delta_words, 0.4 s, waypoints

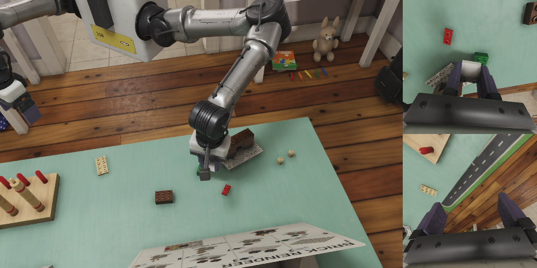R -521 610 590, 0 100 0, -85 0 52, 94. L -8 723 481, 0 100 0, -95 0 31, 30. Base. Camera 805, -4 78 62, 100 5 0

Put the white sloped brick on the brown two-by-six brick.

R right 0 L right 23 up 13 away 31 cw 17 close 29 B500500500
